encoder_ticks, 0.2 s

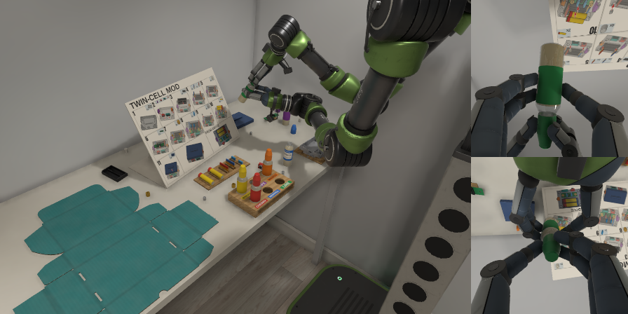R joints -29 22 105 -45 -107 -81, 615 -22 1083, 48 17 -86, -19 98 9, 12, tips 0 -15 144, 12 14 145, -12 15 146. L joints -42 11 77 -98 -82 -5, 637 -11 1039, 100 0 0, 0 98 19, 24, tips 0 21 145, 12 -21 146, -12 -19 146. Torso joints 697. Base. Camera -121 891 1545, 55 -61 -57, -73 -69 3
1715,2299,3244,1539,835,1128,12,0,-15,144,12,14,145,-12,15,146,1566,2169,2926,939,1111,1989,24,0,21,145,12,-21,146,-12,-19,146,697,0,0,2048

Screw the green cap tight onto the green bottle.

1718,2314,3230,1545,788,1176,0,0,3,136,12,2,141,-12,-1,139,1557,2187,2904,949,1069,1998,9,0,2,137,12,-4,140,-12,-3,139,697,0,0,2048
